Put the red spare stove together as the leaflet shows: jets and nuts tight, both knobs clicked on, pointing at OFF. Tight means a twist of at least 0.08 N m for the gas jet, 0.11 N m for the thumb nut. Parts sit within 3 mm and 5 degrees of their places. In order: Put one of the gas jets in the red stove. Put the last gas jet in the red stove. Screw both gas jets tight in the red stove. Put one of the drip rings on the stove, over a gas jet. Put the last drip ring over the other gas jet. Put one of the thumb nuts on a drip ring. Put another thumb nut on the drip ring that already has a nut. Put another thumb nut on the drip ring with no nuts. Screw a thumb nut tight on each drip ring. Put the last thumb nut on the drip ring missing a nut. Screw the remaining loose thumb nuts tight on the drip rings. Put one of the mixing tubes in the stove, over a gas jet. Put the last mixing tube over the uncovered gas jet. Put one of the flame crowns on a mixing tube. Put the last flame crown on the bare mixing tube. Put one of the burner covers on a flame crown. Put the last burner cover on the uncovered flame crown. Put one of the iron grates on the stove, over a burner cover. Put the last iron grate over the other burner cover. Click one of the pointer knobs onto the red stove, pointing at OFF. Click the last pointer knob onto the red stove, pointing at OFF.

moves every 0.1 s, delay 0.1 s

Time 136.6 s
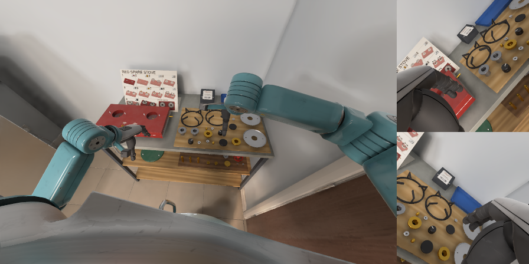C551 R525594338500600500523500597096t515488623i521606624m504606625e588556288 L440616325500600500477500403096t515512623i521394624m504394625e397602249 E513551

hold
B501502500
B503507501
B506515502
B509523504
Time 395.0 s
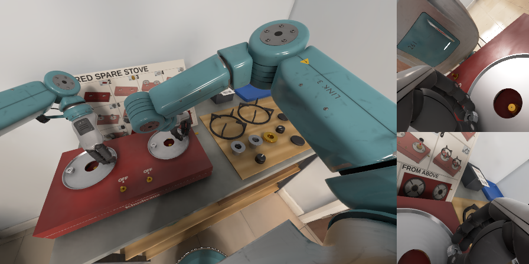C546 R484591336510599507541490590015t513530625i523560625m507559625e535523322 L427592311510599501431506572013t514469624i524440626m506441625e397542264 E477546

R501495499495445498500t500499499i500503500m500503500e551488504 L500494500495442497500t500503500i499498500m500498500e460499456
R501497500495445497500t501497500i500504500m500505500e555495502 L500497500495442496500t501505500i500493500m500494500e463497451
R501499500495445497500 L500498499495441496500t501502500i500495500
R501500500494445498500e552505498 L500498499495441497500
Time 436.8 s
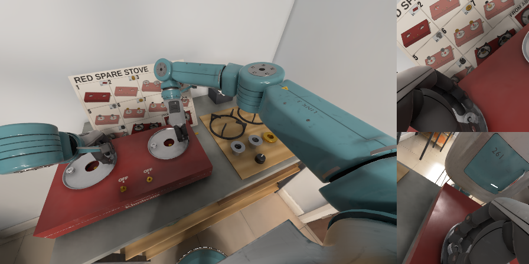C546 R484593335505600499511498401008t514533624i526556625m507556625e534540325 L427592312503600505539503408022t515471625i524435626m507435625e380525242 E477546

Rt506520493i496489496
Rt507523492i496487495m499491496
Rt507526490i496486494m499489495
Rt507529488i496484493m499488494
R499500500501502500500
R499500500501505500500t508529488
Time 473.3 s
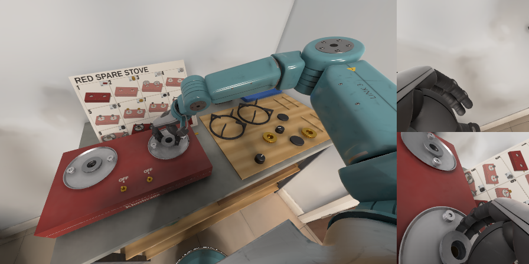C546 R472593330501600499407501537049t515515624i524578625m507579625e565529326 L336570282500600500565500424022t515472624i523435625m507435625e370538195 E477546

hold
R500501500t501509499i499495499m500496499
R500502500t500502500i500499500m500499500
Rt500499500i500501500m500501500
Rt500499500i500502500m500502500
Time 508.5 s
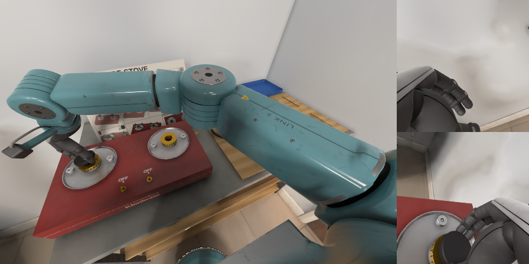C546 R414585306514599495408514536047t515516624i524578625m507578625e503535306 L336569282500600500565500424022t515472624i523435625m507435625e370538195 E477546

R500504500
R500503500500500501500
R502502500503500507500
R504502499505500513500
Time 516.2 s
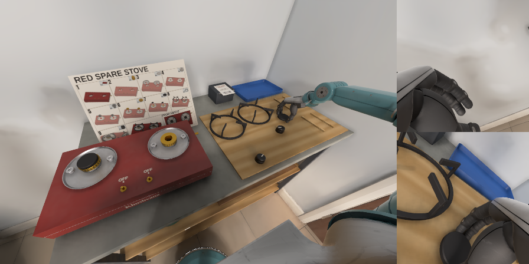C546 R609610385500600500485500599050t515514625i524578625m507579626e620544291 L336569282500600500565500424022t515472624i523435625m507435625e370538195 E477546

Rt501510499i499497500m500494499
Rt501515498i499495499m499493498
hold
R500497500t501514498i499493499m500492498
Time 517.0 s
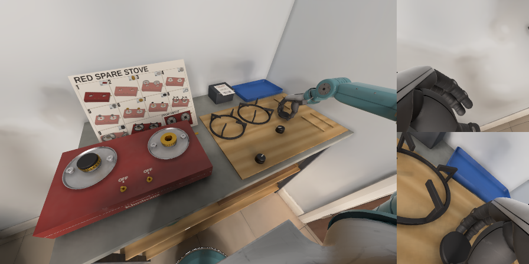C546 R608605384500600500485500599047t515515624i524577625m506578625e620544291 L336569282500600500565500424022t515472624i523435625m507435625e370538195 E477546

R480465492
R471464488
R463466485
R456471483
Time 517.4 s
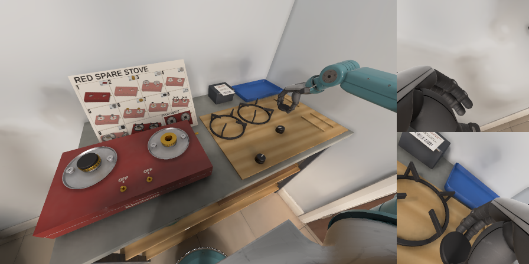C546 R599591381500600501485499599047t515515624i524577625m506578625e622542287 L336569282500600500565500424022t515472624i523435625m507435625e370538195 E477546

R452476481
R450481480
R449485479
R448488479
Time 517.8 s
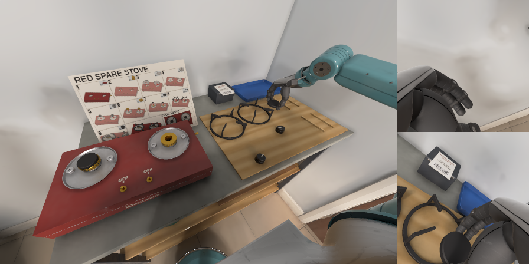C546 R578581372500600501485499599047t515515624i524577625m506578625e622541287 L336569282500600500565500424022t515472624i523435625m507435625e370538195 E477546

R448490479
R448492479
R448494479e484496524
R447496479e481494526
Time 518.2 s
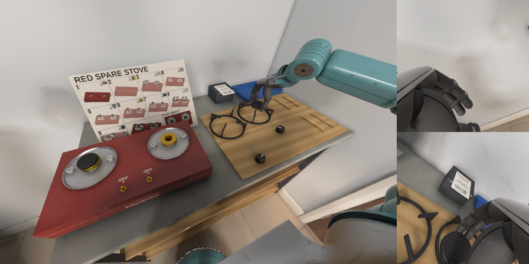C546 R557578364500600501485499599047t515515624i524577625m506578625e619541293 L336569282500600500565500424022t515472624i523435625m507435625e370538195 E477546

R447497479
R447499479
R447499479
R447500479
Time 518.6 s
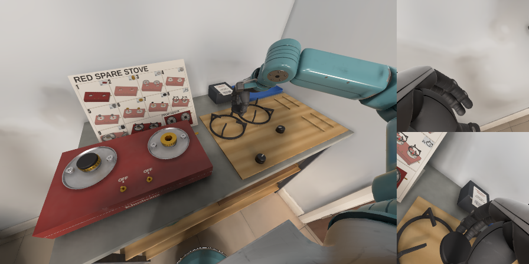C546 R534576355500600501485499599047t515515624i524577625m506578625e609538305 L336569282500600500565500424022t515472624i523435625m507435625e370538195 E477546

R447501479
R447501478e455494528
R448501478
R448502479
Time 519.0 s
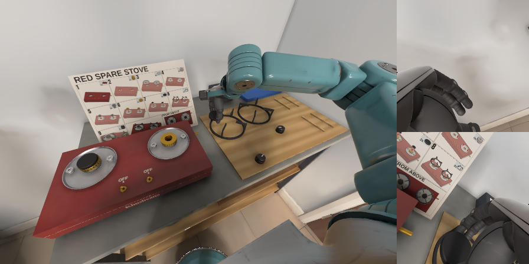C546 R512577346500600500485500599047t515515624i524577625m506578625e592537318 L336569282500600500565500424022t515472624i523435625m507435625e370538195 E477546

R447504479
R447503479e443497514
R447503478e442495509
R452502480
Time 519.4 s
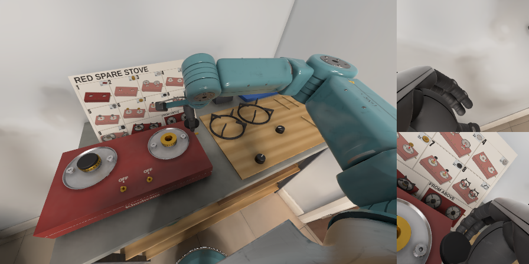C546 R490578337500600500485500599047t515515624i524577625m506578625e569536326 L336570282500600500565500424022t515472624i523435625m507435625e370538195 E477546

R459502483
R469502488
R479501491
R488500495
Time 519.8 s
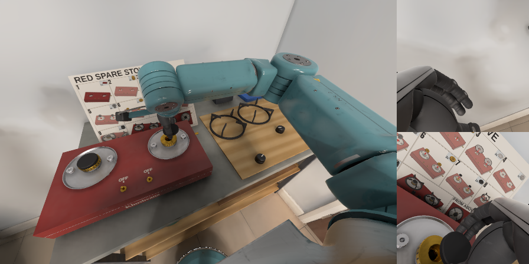C546 R474579331501600500485500599047t515515624i524577625m506578625e549536327 L336569282500600500565500424022t515472624i523435625m507435625e370538195 E477546

hold
hold
hold
hold
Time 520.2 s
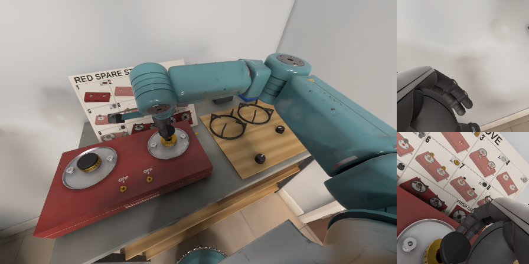C546 R472579330500600500485500599047t515515624i524577625m506578625e546536327 L336569282500600500565500424022t515472624i523435625m507435625e370538195 E477546

R499504502494500500500
R499508504489500499500
R499509504489500499500
R499509503492500499500
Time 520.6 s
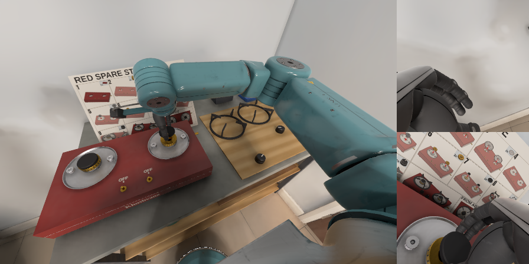C546 R472582330501600490485510598047t515515624i524577625m506578625e546537327 L336569282500600500565500424022t515472624i523435625m507435625e370538195 E477546

R500510501
R500511500
R500509500
R500505500
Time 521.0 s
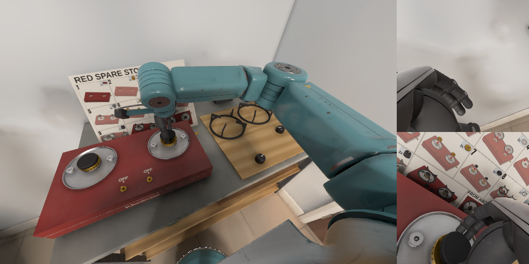C546 R472586331502599485485515598047t515515624i524577625m506578625e547540327 L336569282500600500565500424022t515472624i523435625m507435625e370538195 E477546

R500503500
R500503499501500500500
R500503498508500501500e500497500
R500503496514500502500
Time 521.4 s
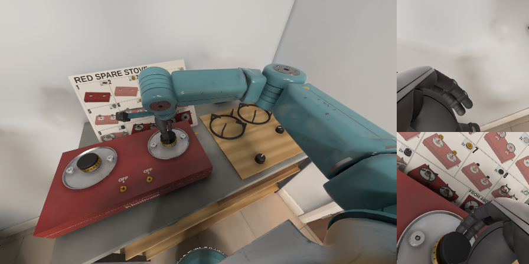C546 R472587331501599487485513598047t515515624i524577625m506578625e547541327 L336569282500600500565500424022t515472624i523435625m507435625e370538195 E477546

R500501496511500502500
hold
hold
hold
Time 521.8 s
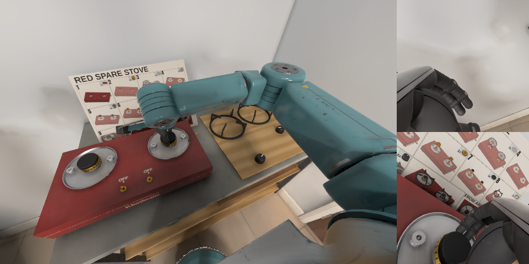C546 R472588330499600500485500599047t515515624i524577625m506578625e546541327 L336570282500600500565500424022t515472624i523435625m507435625e370538195 E477546

R500502500t500507500i500497500m500497500
Rt500499500i500499500m500499500
R501502500i500501500m500501500
Rt500499500i500502500m500502500
R500502500t500499500i500503500m500503500
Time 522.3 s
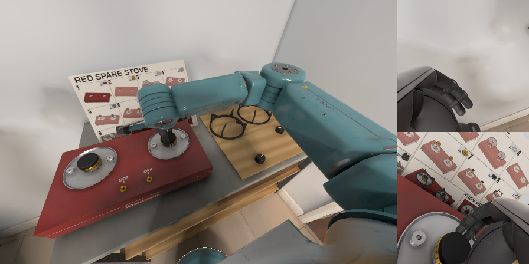C546 R472588330499600500485500599051t515513625i524578625m506579625e546541327 L336570282500600500565500424022t515472624i523435625m507435625e370538195 E477546

R500500500t500498500i500503500m500503500
R500496500t500495500i500506500m500506500
R500490501
R500483501t500497500i500503500m500502500
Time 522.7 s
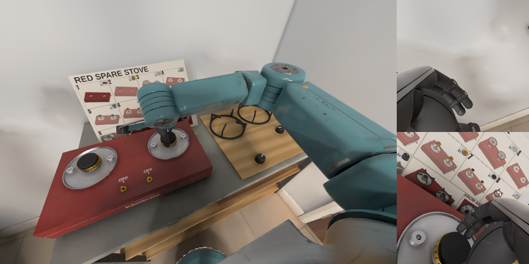C546 R472587330499600500485500599059t515510625i524583625m506584625e546541327 L336570282500600500565500424022t515472624i523435625m507435625e370538195 E477546

R500480500
R500486499t500501500
Rt500501500
R500500500
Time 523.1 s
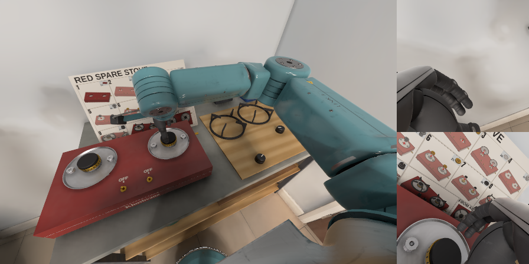C546 R472581330499600500485500599062t515509625i524585625m506585625e546537327 L336570282500600500565500424022t515472624i523435625m507435625e370538195 E477546

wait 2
Rt500499500i499501500m500499500
Rt500495501i498506501m499489498
Rt500487500i495514500m498468479
Rt501483499i494516499m499462461
Rt501484498i494513498m501474456
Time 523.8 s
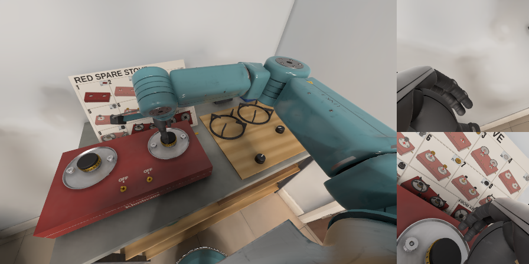C546 R472581330499600500485500599063t515503625i522592626m505570620e546537327 L336570282500600500565500424022t515472624i523435625m507435625e370538195 E477546

Ri496507498
Rt500496499
Rm501499496
hold
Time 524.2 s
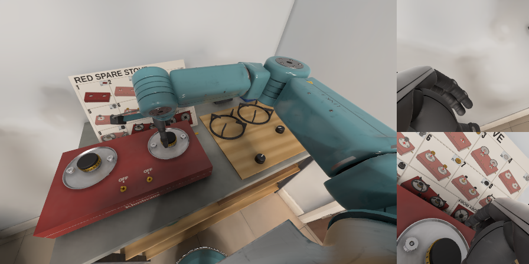C546 R472581330499600500485500599072t516488623i516605624m506544576e546537327 L336570282500600500565500424022t515472624i523435625m507435625e370538195 E477546

R502499502t500510501i500495501
R507496504501501500500t500512502i500489502m500500499
R514495507501502500500t500511501i500489501
R521497511501504500500t500511500i500487500e519495501
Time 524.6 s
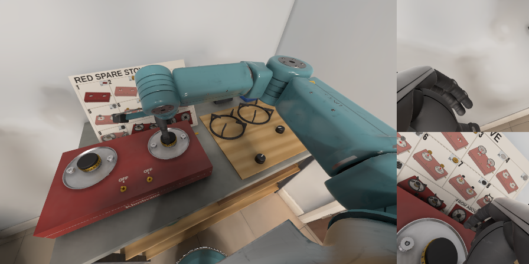C546 R474580331499600500486499599058t516497625i516597625m507543574e547537327 L336570282500600500565500424022t515472624i523435625m507435625e370538195 E477546

R530499515502505500500t500510500i500489500
R537501519503506500500t500501500i500498500
R543503522503506500500t500507500i500493500m500500498
R548504524503507500500t499503500i499498500m499500500
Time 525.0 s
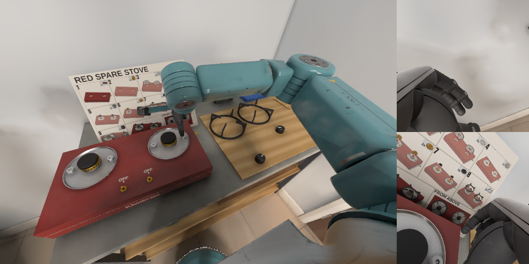C546 R487580338499600504494496600045t516505625i516587626m506543574e559537327 L336570282500600500565500424022t515472624i523435625m507435625e370538195 E477546

R550505525503508500500t500504500i500495500e547503492
R550506525503508499500t500499500i500501500m500500501e545502489
R550507525503508499500t500501500i500497500e543503486
R550507526503508499500t500500499i500501500
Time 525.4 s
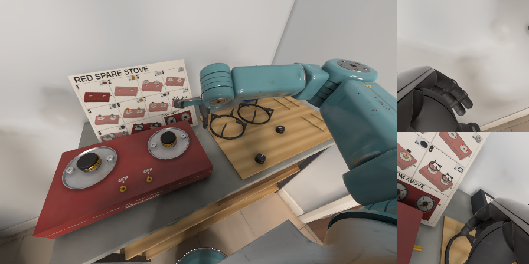C546 R508582349500600508504492600039t515509625i515583626m506543574e578538324 L336569282500600500565500424022t515472624i523435625m507435625e370538195 E477546

R550507525503508499500
R550507525503508499500
R550507526503508499500
R550508526503508499500
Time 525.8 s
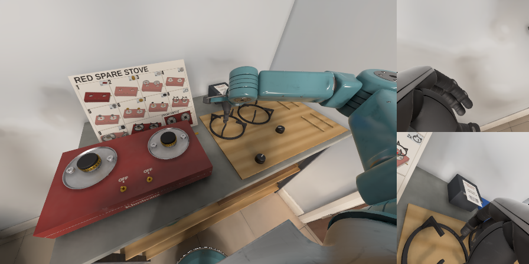C546 R529585360502599512516488598039t515509624i515584626m506543574e595541316 L336569282500600500565500424022t515472624i523435625m507435625e370538195 E477546

R549507526504508499500e526501480
R549507525504508499500e524500480
R550507525503508499500e521501481
R550507525503508499500
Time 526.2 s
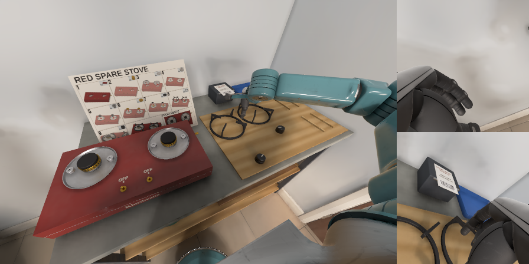C546 R550588370505599516527483595039t515509624i515584626m506543574e606542308 L336569282500600500565500424022t515472624i523435625m507435625e370538195 E477546

R545505523503507499500
R535503518503505499500
R522501511502503500500
R509500505501502500500
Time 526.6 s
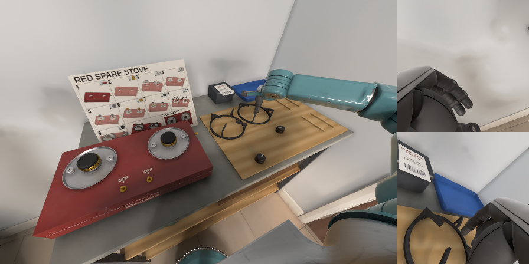C546 R567590379508598519535479591039t515509624i515584626m506543574e612543302 L336569282500600500565500424022t515472624i523435625m507435625e370538195 E477546

hold
hold
hold
R500511500
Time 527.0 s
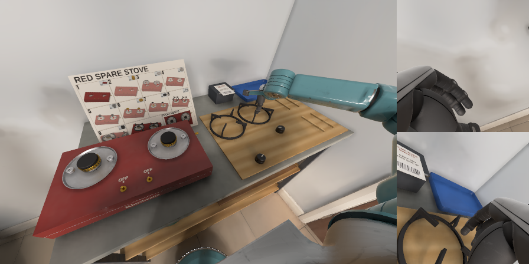C546 R568590380508598519536479591039t515509624i515584626m506543574e613543301 L336569282500600500565500424022t515472624i523435625m507435625e370538195 E477546

R499521500
R499527500
R499525500
R500518500
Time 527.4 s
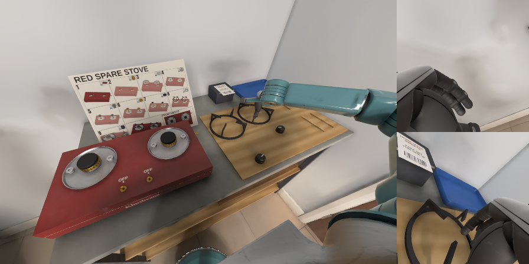C546 R568598380508598519536479591039t515509624i515584626m506543574e612544302 L336569282500600500565500424022t515472624i523435625m507435625e370538195 E477546

R500509500
R500504500
hold
hold
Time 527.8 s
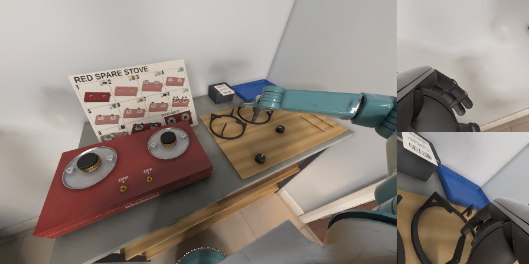C546 R568602380508598519536479591039t515509624i515584626m506543574e612546302 L336569282500600500565500424022t515472624i523435625m507435625e370538195 E477546

hold
Rt500506501i500495500
hold
Ri500495500
Rt500503500i500495500
Rt500498500i500495500
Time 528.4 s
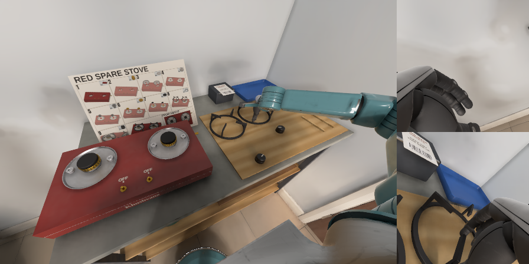C546 R568602380508598519536479591032t515514625i515578626m506543574e612546302 L336569282500600500565500424022t515472624i523435625m507435625e370538195 E477546

Rt500502499
Rt501512498i501488498m500500498
Rt501521496i502480495m500500497
R499497499t501522496i502477495m500500497
R499493499t501524495i502475494m500500497
R499486500i503476494m500500497
R499479499m500500497
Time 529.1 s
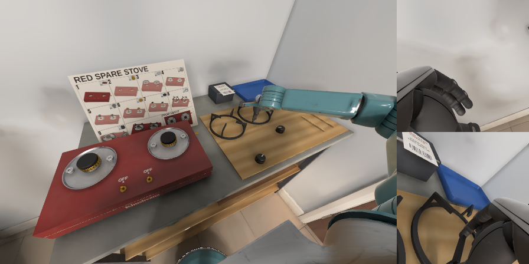C546 R568601380508598519536479591029t515516624i515575625m506543571e612546302 L336569282500600500565500424022t515472624i523435625m507435625e370538195 E477546

R497473498500499500500m500500497
R494466496501497500500
R489462493501496499500m500500497
R483459490501495499500e498488502
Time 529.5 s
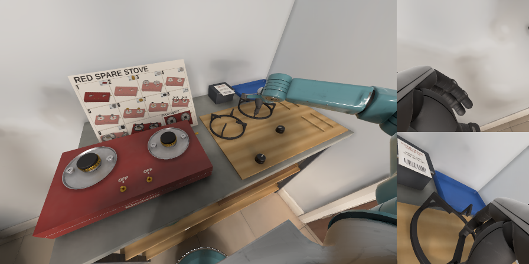C546 R567591379507598519534480592029t515516624i516575625m506544567e613543301 L336569282500600500565500424022t515472624i523435625m507435625e370538195 E477546

R476460487500493500500t502524495m500500497
R470461483500490500500
R465466480501488500500
R462470478501488500500t503524495m500501499
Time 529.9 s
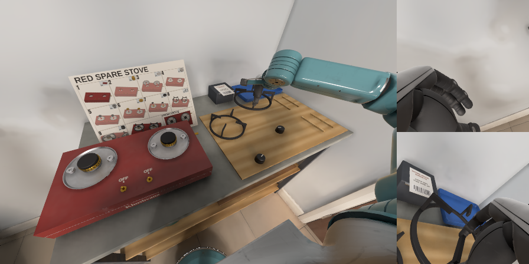C546 R557575374505598520525480595029t515516624i516575625m506544564e611539303 L336570282500600500565500424022t515472624i523435625m507435625e370538195 E477546

R460474476500487500500
R458477476500486500500e485489513
R456482475500486500500e484489514
R455485474501486500500e483488514
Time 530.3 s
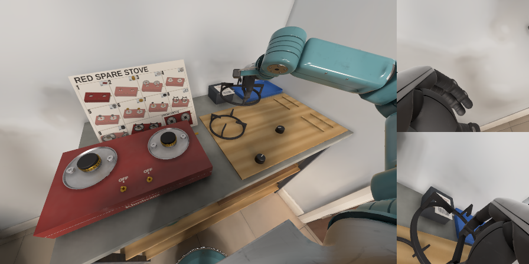C546 R540564364501598521506479598029t515516624i516575625m506544563e607536307 L336570282500600500565500424022t515472624i523435625m507435625e370538195 E477546

R456487474501485500500
R456489474500485500500
R455492474500485500500
R454494474500485500500
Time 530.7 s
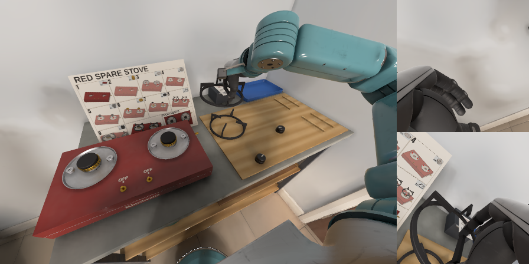C546 R522558353498598521485479597029t516516624i516575625m506545563e598531313 L336569282500600500565500424022t515472624i523435625m507435625e370538195 E477546

R454496473501485501500
R454497473501485501500e471491513
R454498474500485500500
R454498474500485500500
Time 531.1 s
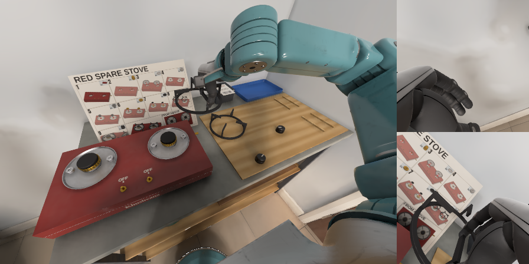C546 R502557342493598520465479591029t516516624i516575625m506545563e586528320 L336569282500600500565500424022t515472624i523435625m507435625e370538195 E477546

R454501473500485501500
R455502474501485501500
R455503474501485501500e464498507
R454504473501485501500e463497505
